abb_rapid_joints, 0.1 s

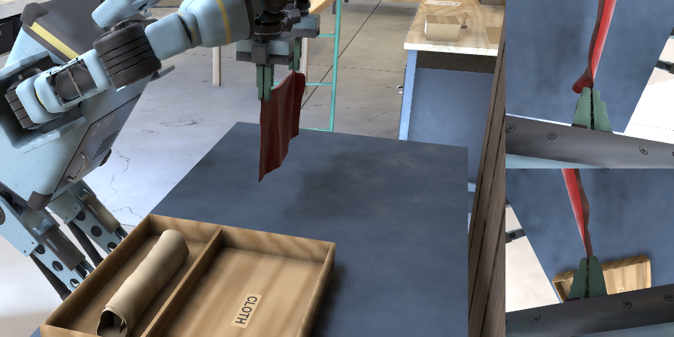R joints 150 23 -92 76 -67 104 -34, 551 -124 1087, 0 1 -100, 100 -1 0, 2. L joints 146 23 -85 76 108 -108 -33, 550 124 1089, 1 0 -100, -100 0 -1, 1. Torso joints 328. Base. Camera 926 -1390 1497, -28 87 -40, 95 31 1
T_ROB_R: MoveAbsJ [149.8,22.6,-91.7,75.6,-67.1,104.1,-34.0], vmax, fine, tool0;
T_ROB_R: g_MoveTo 2.0;
T_ROB_L: MoveAbsJ [146.2,22.5,-85.1,75.9,108.2,-108.0,-32.9], vmax, fine, tool0;
T_ROB_L: g_MoveTo 1.5;
Set_torso [327.8];
Set_base [0.0,0.0,0.0];

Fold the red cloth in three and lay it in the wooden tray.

T_ROB_R: MoveAbsJ [149.9,22.6,-91.7,75.6,-67.2,104.2,-34.0], vmax, fine, tool0;
T_ROB_R: g_MoveTo 0.3;
T_ROB_L: MoveAbsJ [146.2,22.5,-85.2,75.9,108.2,-108.1,-32.9], vmax, fine, tool0;
T_ROB_L: g_MoveTo 2.4;
Set_base [0.9,-32.7,0.1];
